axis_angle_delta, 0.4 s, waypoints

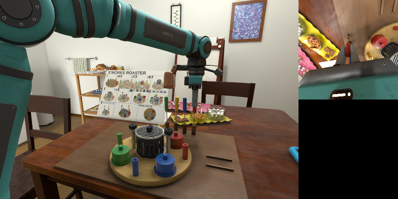R 722 -346 153, -1 0 -100, -99 -10 1, 15. Camera 36 -459 359, 87 41 -27, 42 -91 -3

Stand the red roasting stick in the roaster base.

position: -0.3 -0.1 7.1; rotation: -0.46 -0.89 -0.01 0.5; gripper: 0.9
